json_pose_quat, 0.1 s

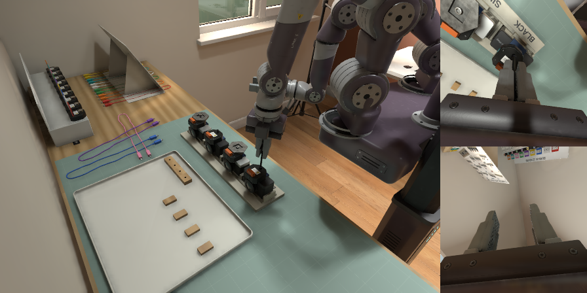R 476 142 192, 79 61 -1, -61 79 -1, 50. L 180 354 159, 1 0 -100, -84 -54 0, 8. Base. Camera -256 793 657, 65 -44 -62, -56 -83 0
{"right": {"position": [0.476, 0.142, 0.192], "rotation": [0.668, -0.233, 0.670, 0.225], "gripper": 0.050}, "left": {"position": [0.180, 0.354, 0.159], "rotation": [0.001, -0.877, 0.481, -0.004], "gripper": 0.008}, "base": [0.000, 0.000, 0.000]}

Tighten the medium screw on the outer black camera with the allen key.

{"left": {"position": [0.180, 0.353, 0.159], "rotation": [-0.001, -0.734, 0.679, -0.004], "gripper": 0.000}}
